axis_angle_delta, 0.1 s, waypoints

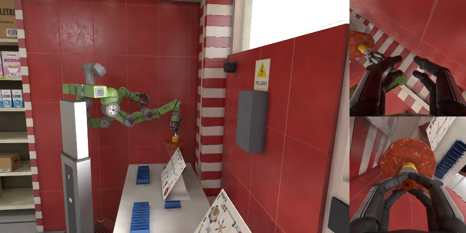R 673 -329 375, 0 0 -100, -98 20 0, 0, tips 20 -6 145, 18 8 145, -18 7 145, -18 -8 146. L 544 -84 638, 89 -30 -35, 45 38 81, 23, tips 19 19 146, 18 -20 147, -18 -20 147, -18 20 147. Base. Camera -834 -1679 864, 73 66 -17, 67 -74 1

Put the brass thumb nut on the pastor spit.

right position: -0.3 0.2 -0.2; rotation: -0.03 0.22 -0.97 0.7; thumb: -0.1 0.9 -0.4; index: 0.0 -1.3 -0.7; middle: 0.0 -1.3 -0.6; ring: 0.0 1.5 -0.7
left position: 0.0 0.1 0.1; rotation: 0.41 -0.75 0.53 0.4; gripper: 2.3; thumb: 0.0 0.0 0.1; index: 0.0 0.0 0.0; middle: 0.0 -0.1 0.0; ring: 0.0 0.0 0.0
